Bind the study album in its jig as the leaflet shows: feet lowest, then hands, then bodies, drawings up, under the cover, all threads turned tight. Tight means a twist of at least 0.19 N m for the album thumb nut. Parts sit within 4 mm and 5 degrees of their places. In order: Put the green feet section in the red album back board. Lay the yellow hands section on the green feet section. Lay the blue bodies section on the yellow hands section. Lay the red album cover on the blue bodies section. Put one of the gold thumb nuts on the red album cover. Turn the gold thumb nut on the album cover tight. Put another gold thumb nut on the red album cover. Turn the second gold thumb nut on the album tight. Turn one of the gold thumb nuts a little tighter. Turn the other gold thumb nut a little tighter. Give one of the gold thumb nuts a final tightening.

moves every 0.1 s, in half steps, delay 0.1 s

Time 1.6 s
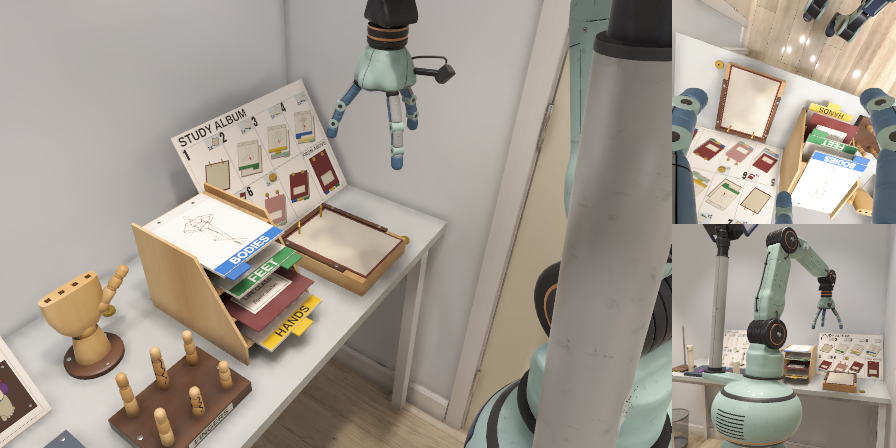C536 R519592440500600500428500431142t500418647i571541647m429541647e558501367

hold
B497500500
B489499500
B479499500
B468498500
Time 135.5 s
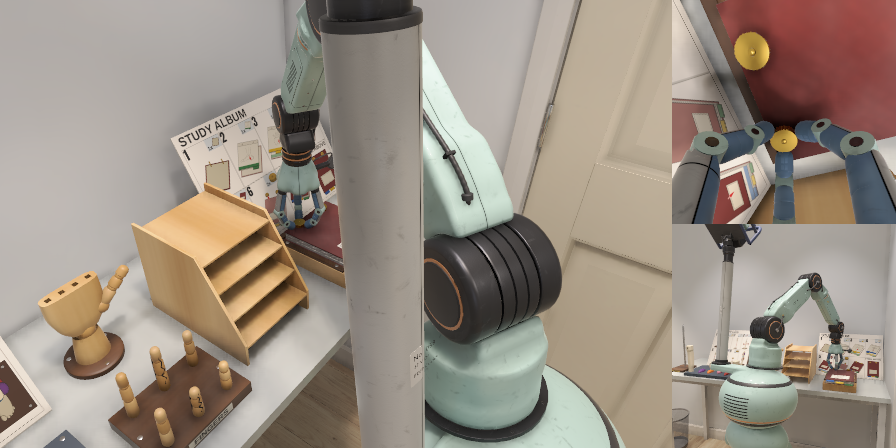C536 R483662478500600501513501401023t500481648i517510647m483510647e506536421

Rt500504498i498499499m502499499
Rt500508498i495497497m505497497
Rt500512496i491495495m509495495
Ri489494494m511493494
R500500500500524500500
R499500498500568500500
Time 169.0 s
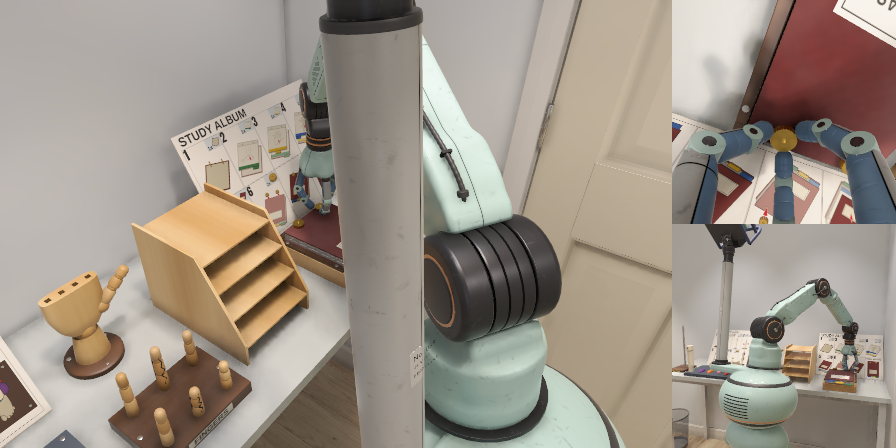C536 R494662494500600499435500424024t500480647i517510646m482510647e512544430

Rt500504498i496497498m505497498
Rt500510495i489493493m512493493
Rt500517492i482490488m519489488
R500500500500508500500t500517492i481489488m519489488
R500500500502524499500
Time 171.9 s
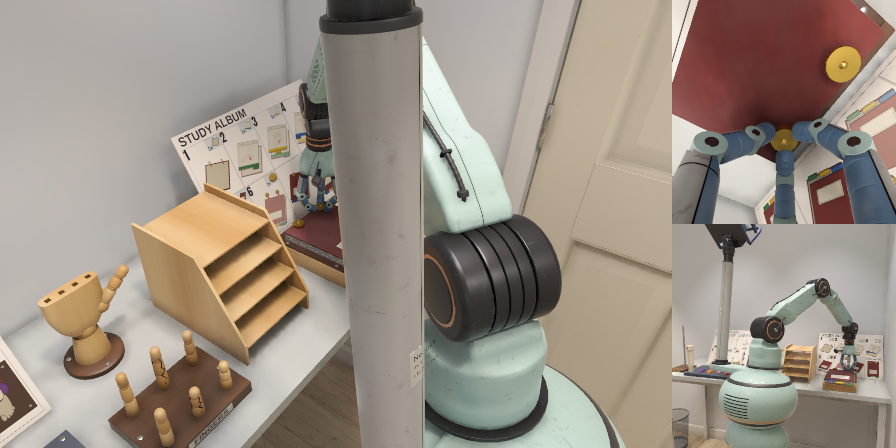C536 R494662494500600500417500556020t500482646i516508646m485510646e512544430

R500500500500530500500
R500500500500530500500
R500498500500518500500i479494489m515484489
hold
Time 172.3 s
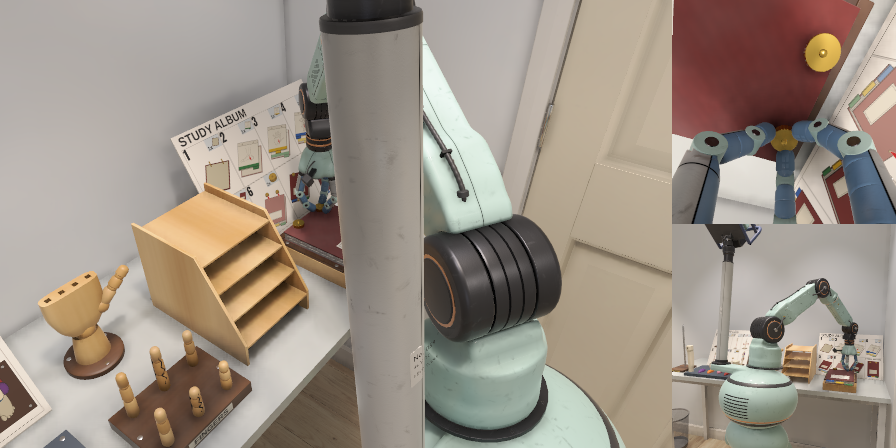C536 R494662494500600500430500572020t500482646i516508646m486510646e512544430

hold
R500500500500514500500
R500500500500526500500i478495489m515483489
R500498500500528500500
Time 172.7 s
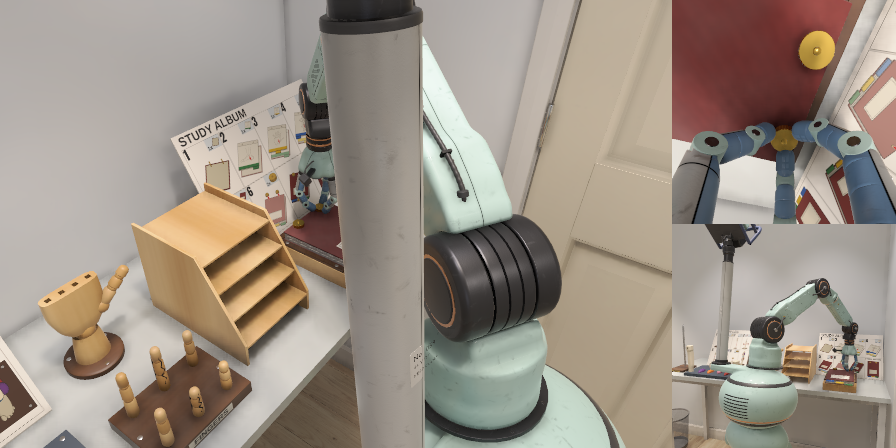C536 R494662494500600500436500577020t500482646i516508646m486510646e512544430

R500498500500526500500
R500500500501518502500t501516492m514482489
hold
R500500500500502500500
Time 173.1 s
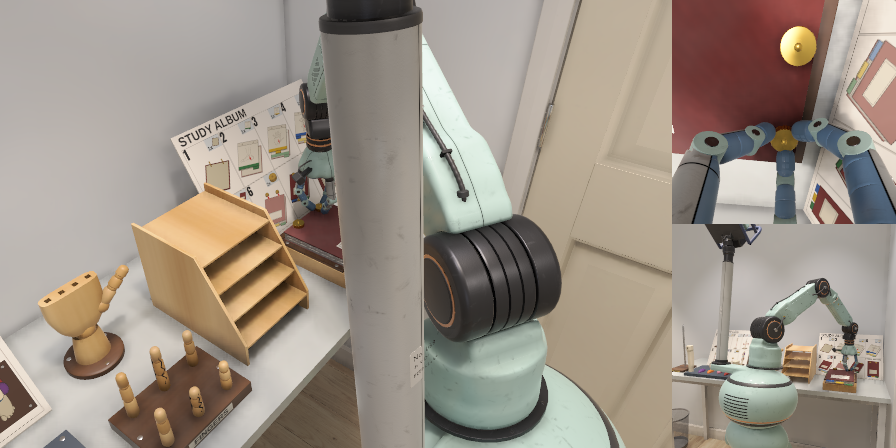C536 R494662494500600500447500585020t500482646i517507646m485510646e512543430

Rt501516492i477497489m514481488
Rt501512494i484494492m513489492
R500498500t500504498i494499498m504495498
R500496500t500499500i501501500m499500500
R500496500t500497500i502502500m496501500
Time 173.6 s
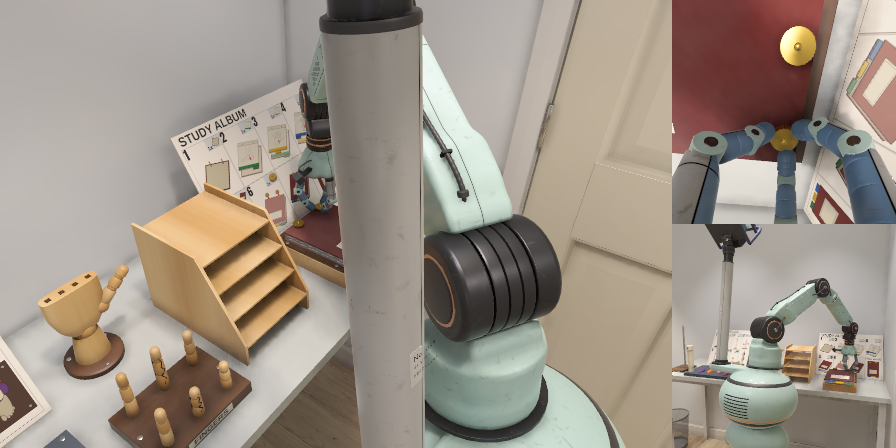C536 R494662494500600500447500585021t500481646i518507646m486511646e512543430

R499492498500498500500t500495500i504503500m495502500
R496480495500482500500t500493500i505505500m493502500
R491470487500462500500
R476476466500438500500t500497500i502503500
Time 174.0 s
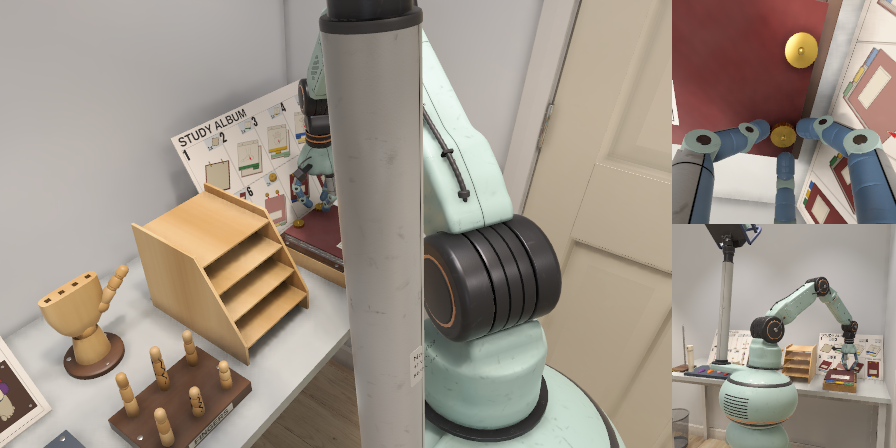C536 R493659494500600500439500580033t500475647i522511646m480513646e512542429

R460490445500418500500m498500500
R454500434500410500500
R456504440500414500500
R472516461499432498500
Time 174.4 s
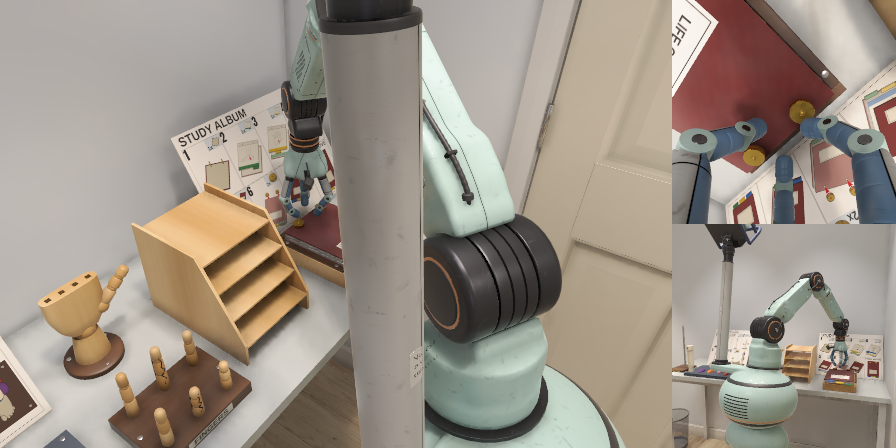C536 R485657482500600501405500531037t500473647i523513646m477513646e509535422

R487528482499454498500
R496526495498476501500
R499516498498492501500
R500506500500498500500
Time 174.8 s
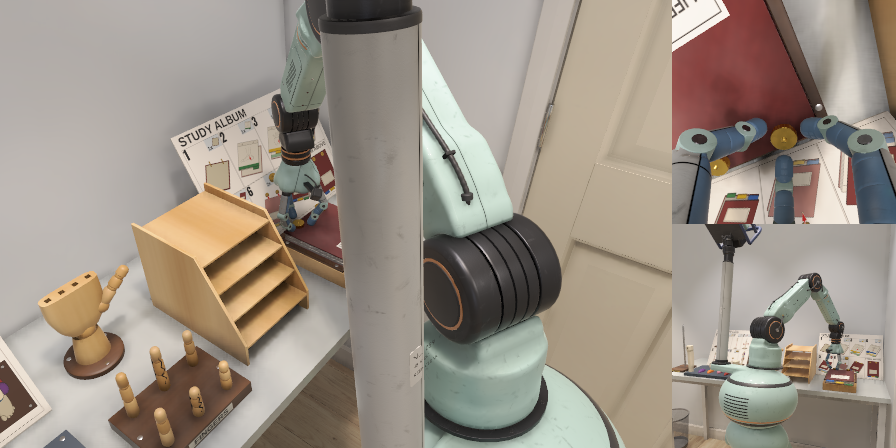C536 R482662478500600500400500501037t500473647i523513646m477513646e506536422

R500502500
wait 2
Rt500505500i496499500m504498500
hold
Rt500505500i496498500m504498500
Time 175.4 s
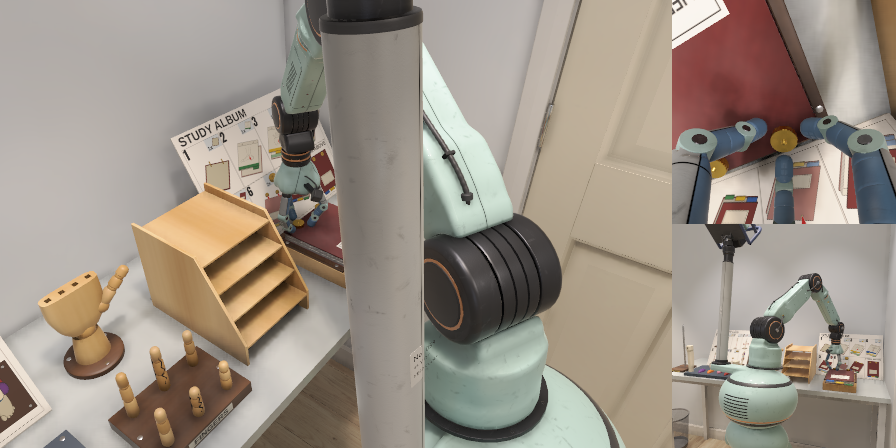C536 R482662478500600500400500501036t500474647i522513646m477513646e506537422

Rt500505500i497498500m504497500
Rt500505500i497498500m504497500
Rt500505500i497498500m504497500
Rt500500499i497498500m504498500
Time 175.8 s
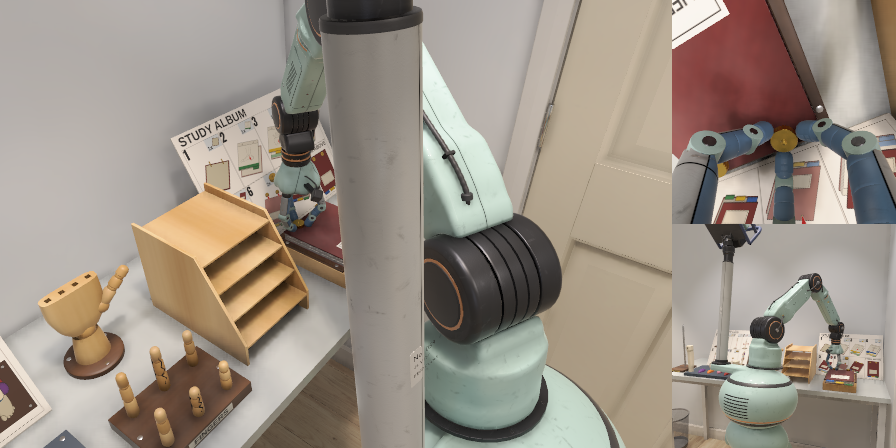C536 R482662478500600500400500501025t500481647i518511646m482510647e506537422

Rt500499500i496498501m500500499
Rt500507497i494496497m508496496
Rt500514495i487492493m515491492
Rt500517492i483490489m519489489
Rt500512495i488493493m514491493
R500500500500506500500
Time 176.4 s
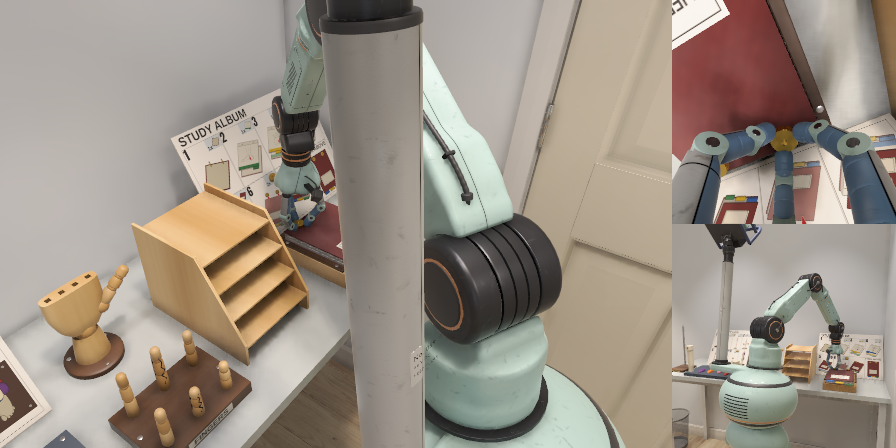C536 R482662478500600500400500501020t500483646i515509646m484509646e506537422

R500500500500518500500i488493493
R500500500500528500500
R500500500500530500500
R500500500500528500500t500513494i485494492m513489492
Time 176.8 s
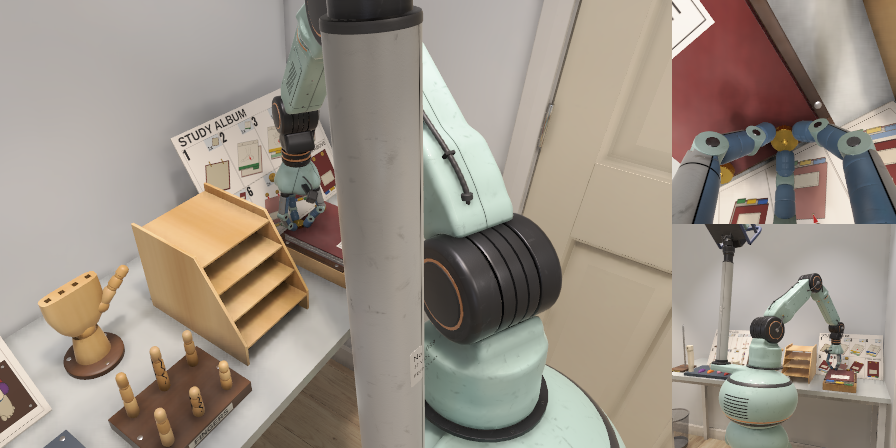C536 R482662478500600500401500516020t500483647i517508646m485510646e506537422

R500500500500530500500t500514493i482493491m514487491
R499500498500524500500t500516492i480493489m515485489
Ri478493488m516484489
hold
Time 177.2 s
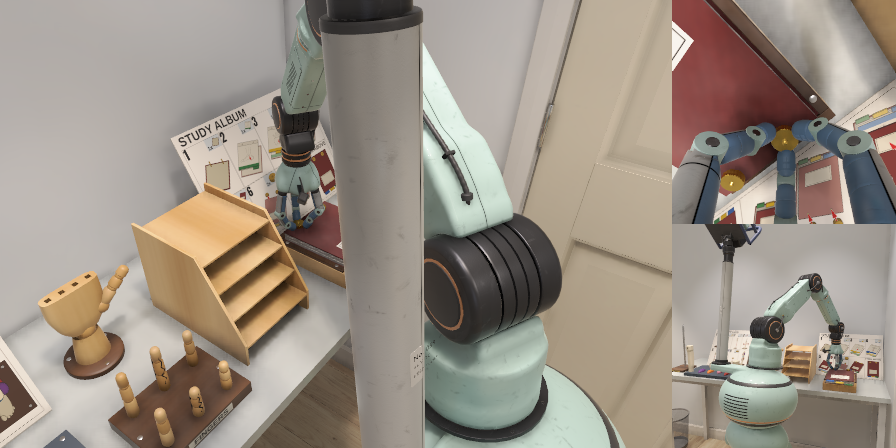C536 R482662478500600500406500533020t500483646i517507646m486511646e506537422

hold
R500500500500514500500
R500500500500524500500
R500500500500518500500
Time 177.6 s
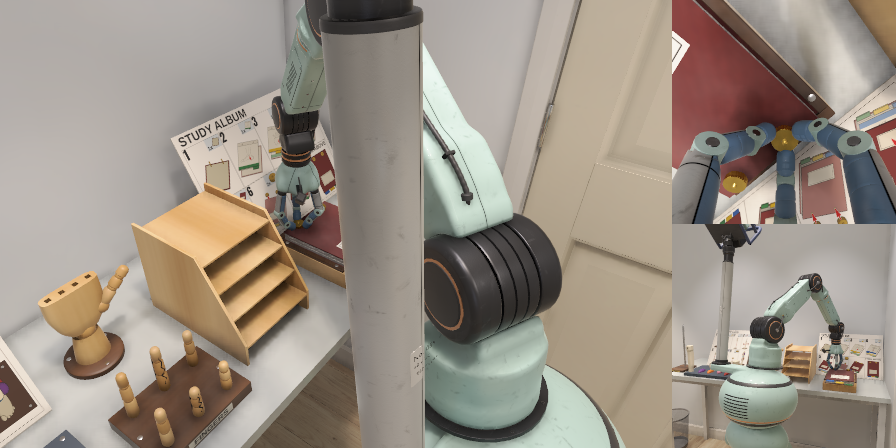C536 R482662478500600500408500539020t500483646i517507646m486510646e506537422

Ri478494489m515483489
hold
hold
R500500500500514500500
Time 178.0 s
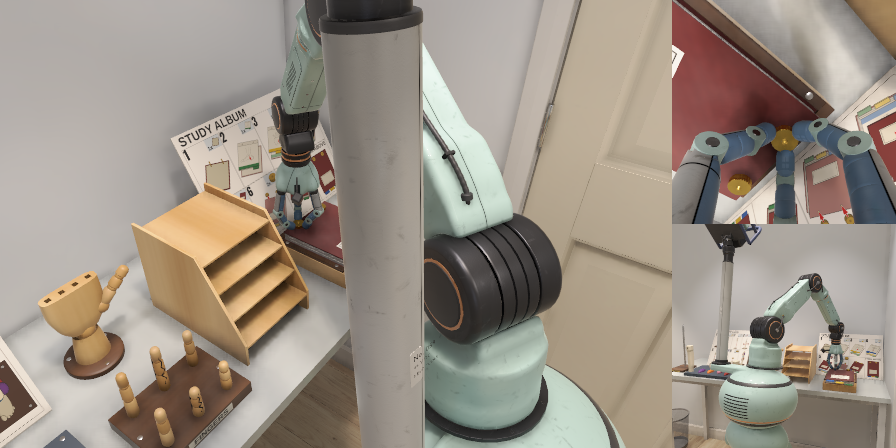C536 R482662478500600500410500544020t500483646i517508646m486510646e506537422

R500500500500526500500
R498498501500518500500
hold
R500500500
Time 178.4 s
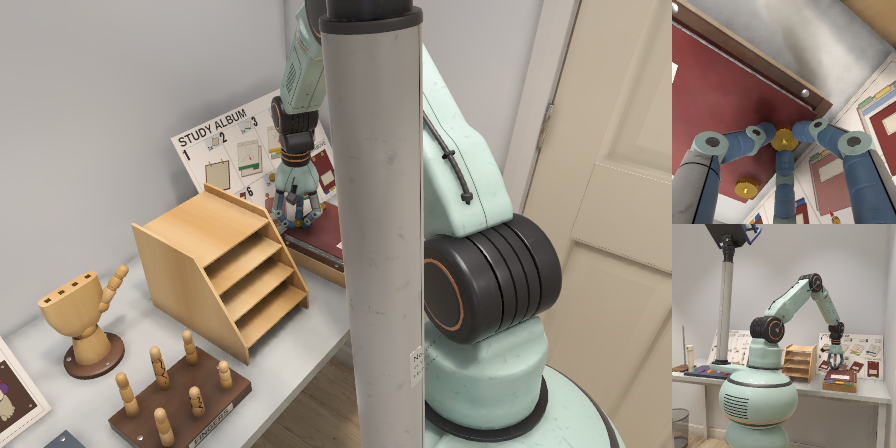C536 R482662478500600500416500554020t500483646i516508646m485510646e505537422

Ri478494488m515483489
R500500500500504500500
R500500500500514500500
R498498501500526500500
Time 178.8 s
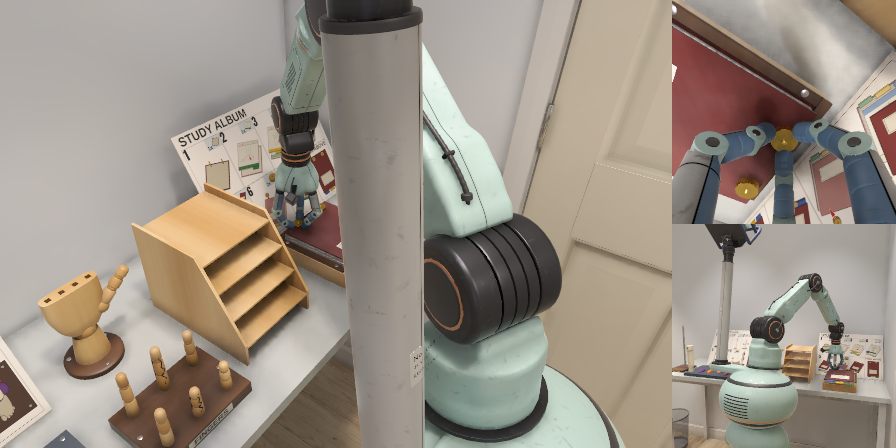C536 R482662478500600500417500556019t500483646i516509646m485509646e505537422

R498498501500530500500
R500500500501532502500
R500500500501532502500
R500500500500530500500
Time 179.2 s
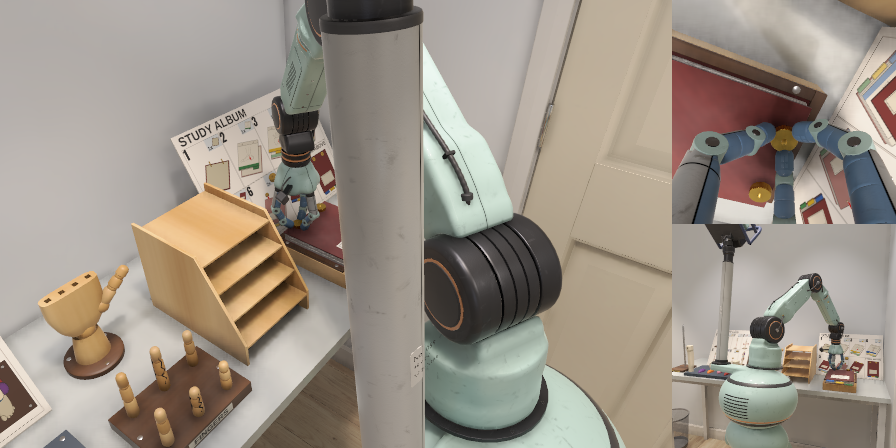C536 R482662478500600500431500573020t500482646i516508646m485509646e506537422

R498500501500518500500i478495489m515482489
hold
R500500500500502500500
hold
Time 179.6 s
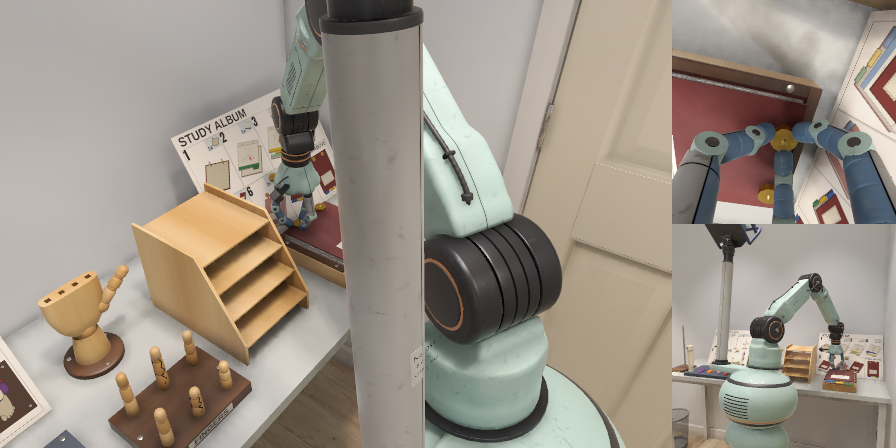C536 R482662478500600500439500579020t500482646i516509646m484509646e505537422

R500500500500504500500
R500500500500514500500
R501500502500524500500
R501500502500530500500
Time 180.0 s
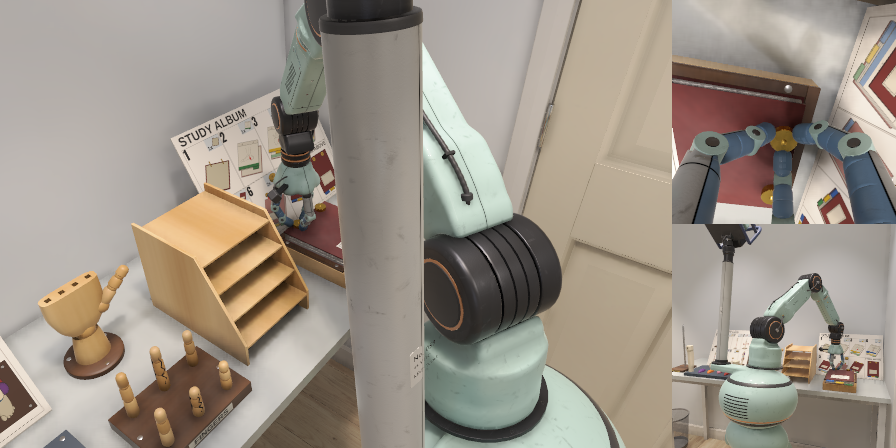C536 R482662478500600500445500583020t500482646i515509646m484508646e505537422

R501500502500530500500
R500500500498518501500i481493489m517485488
hold
hold
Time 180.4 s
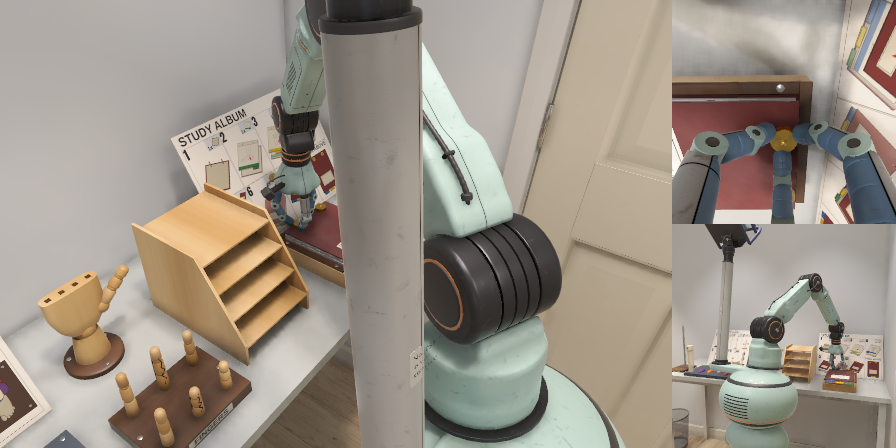C536 R482662478500600500459500591020t500482646i514510645m483508646e506537422

R500500500500514500500
R500500500500526500500
R500500500500530500500
R500500500500532500500
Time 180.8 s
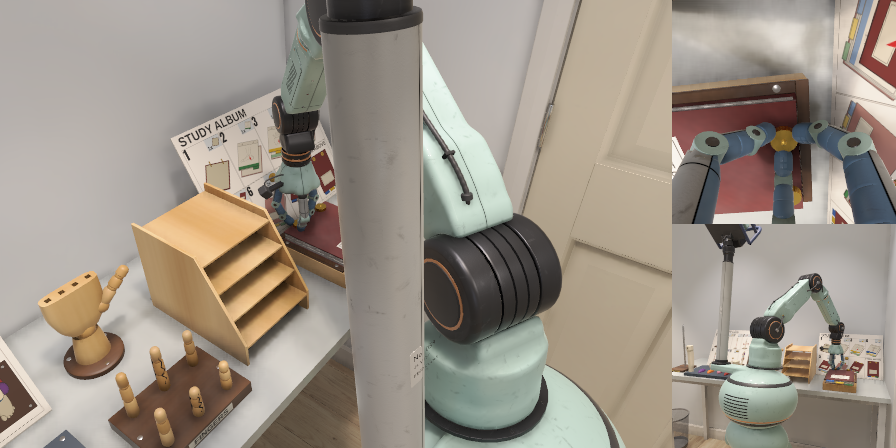C536 R482662478500600500470500595020t500482646i515509645m484509646e506537422

R500500500500532500500
R500500500500530500500
R500500500500520500500
Rm515482489
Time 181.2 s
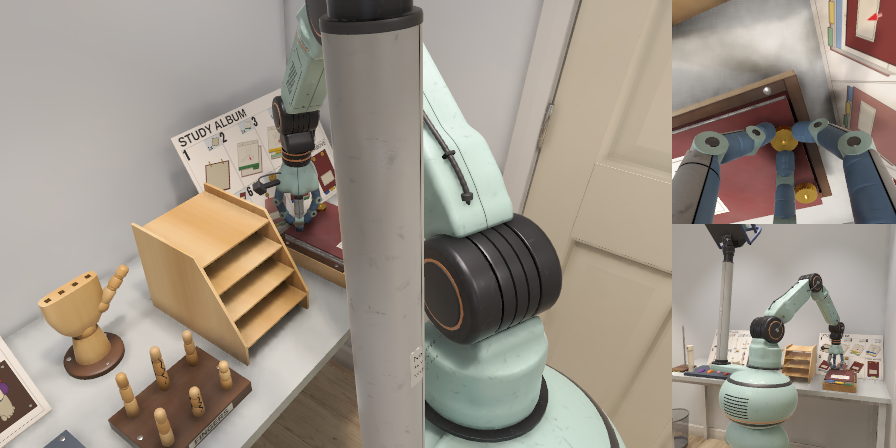C536 R482662478500600500491500600020t500482646i516507646m485510646e506537422

hold
Ri478495489m514480488
R498500501500504500500
R498500501500514500500
R500500500500524500500
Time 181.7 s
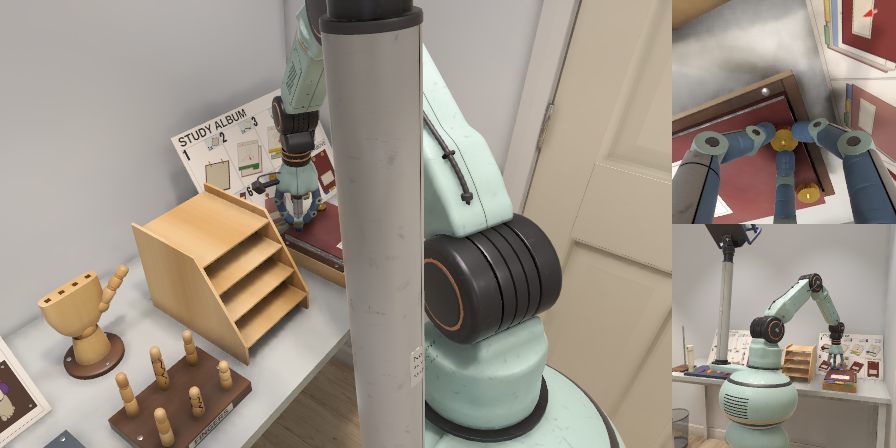C536 R482662478500600500494500600020t500482646i516507645m485510646e506537422

R500500500500530500500i478497489m514479488
R500500500500530500500
R501500502500518500500
Ri478499489m519486488
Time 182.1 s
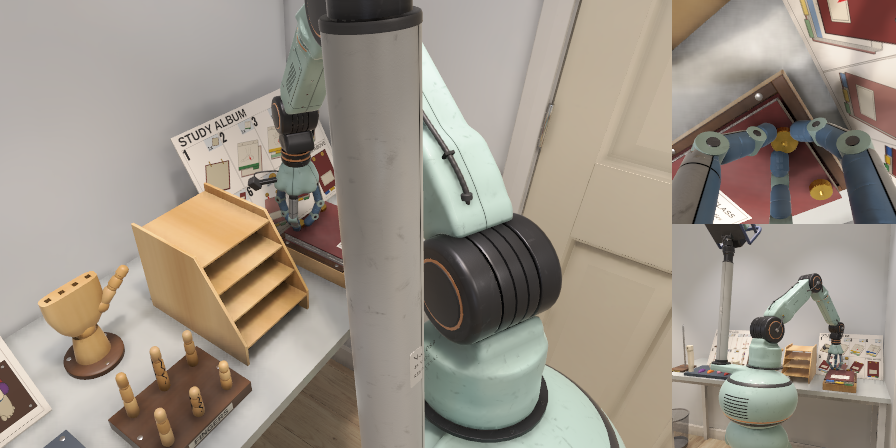C536 R482662478500600500514500599019t500483646i516506645m481506646e506537422

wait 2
R500498500t500508497i489498496m510493495
R500496500t500499500i499500500m500499500
R501496502t500498500i502501500m498500500
R501492502500498500500t500496500i503503500m496501500
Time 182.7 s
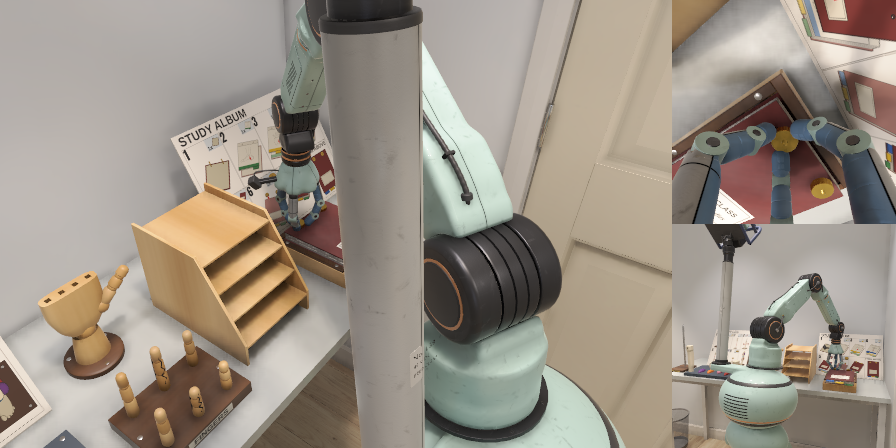C536 R482662478500600500515500599022t500482647i518506646m481507647e506537422

R501482502500480500500t500493500i505506500m494504500
R503474503500456500500t500492500i505506501m496505500
R510478515500432500500t500495500i503504501m498505500
R520488530500414500500m500503500
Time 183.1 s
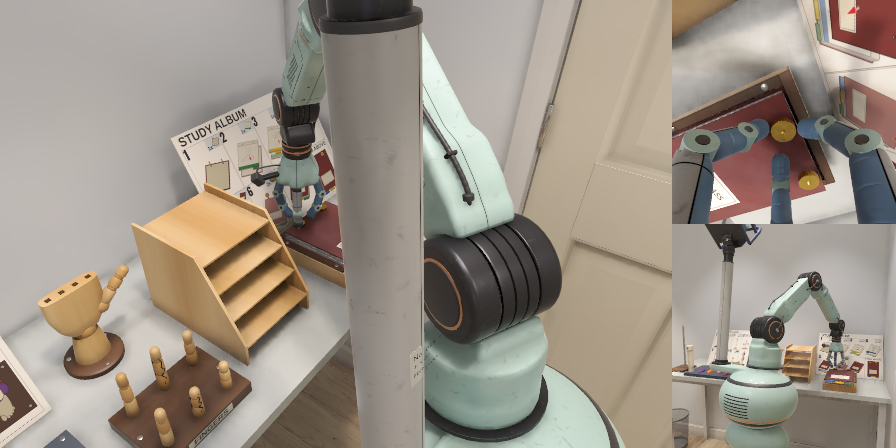C536 R483658479500600500491500600035t500474647i522511646m476510647e506535421

R527496537500406500500i500501500m501502500
R530498541500404500500
R530500541500402500500
R528502539500402500500
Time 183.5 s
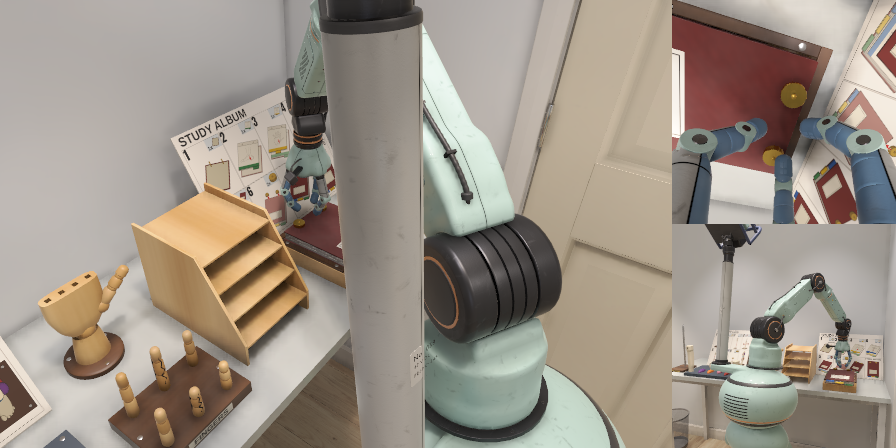C536 R489657487500600500428500570036t500474647i522513646m477513647e509537424

R526506536501406502500
R522510529501414502500
R513516518502432499500
R504522507502452499500
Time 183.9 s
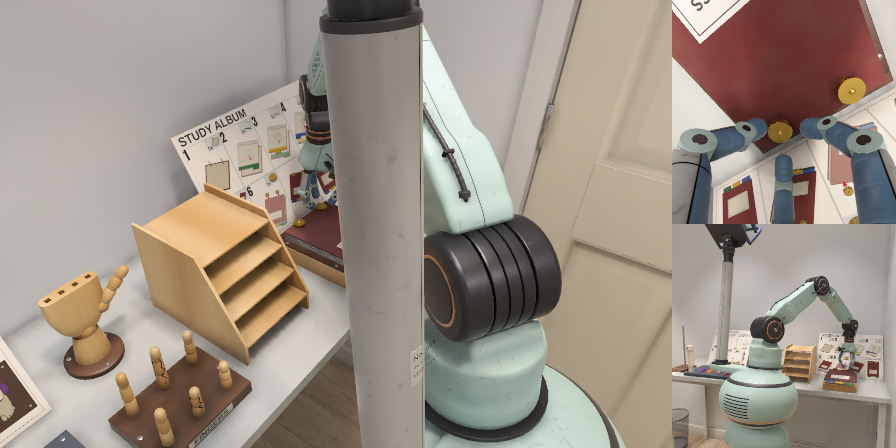C536 R494658494500600500400500510037t500474647i522513646m477513647e512541428

R498520501500474500500
R500514500
hold
hold
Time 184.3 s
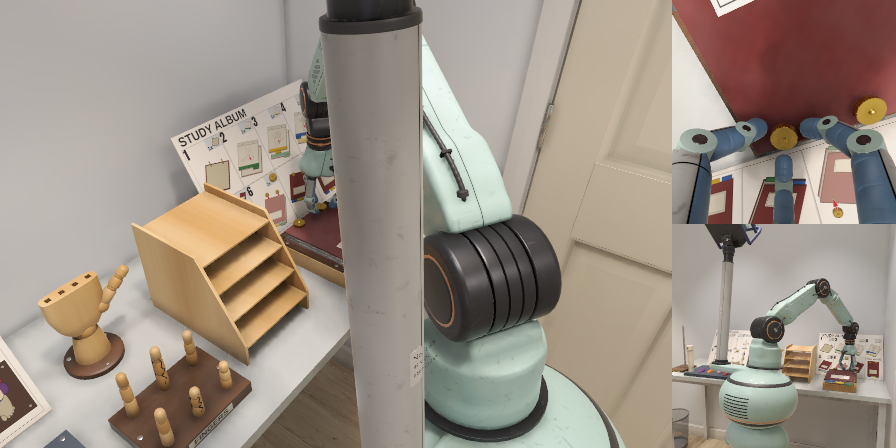C536 R494662495500600500400500493037t500474647i522513646m477513647e512544430

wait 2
Rt500505500i496498500m505497500
hold
Rt500505500i496498500m505497500
Rt500505500i496498500m505497500
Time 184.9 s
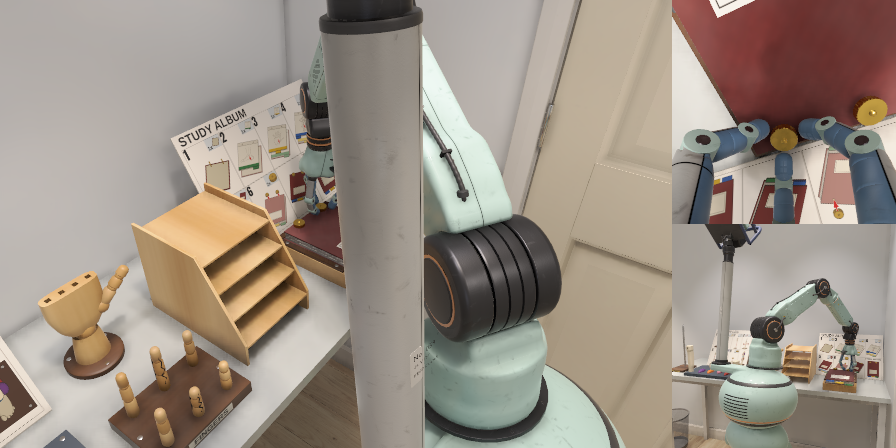C536 R494662495500600500400500493030t500477647i520511647m480511647e512544430

Rt500505500i496498500m505497500
Rt500503500i496498500m505497500
Ri498499499m502499499
Rt500508496i491495495m510495494
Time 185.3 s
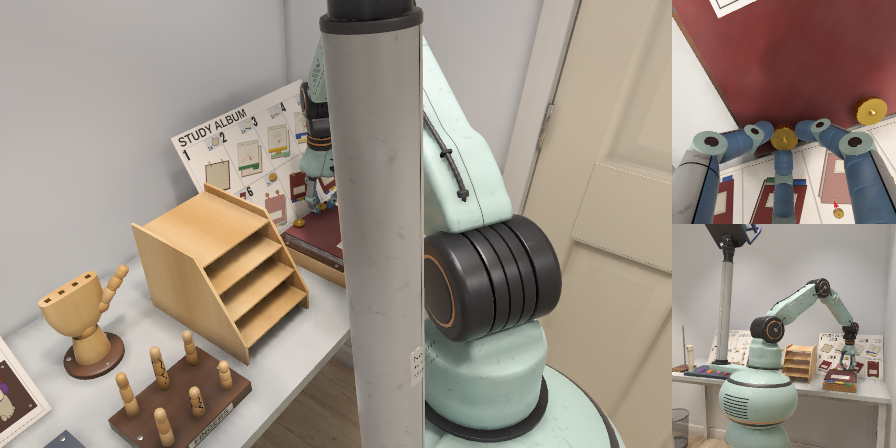C536 R494662495500600500400500493023t500480647i517510647m484509648e512544430

Rt500514493i484490490m517491489
Rt500517491i480488488m521488487
R500500500500506500500
R500498500500518500500
R500498500500526500500i481487488m519490489
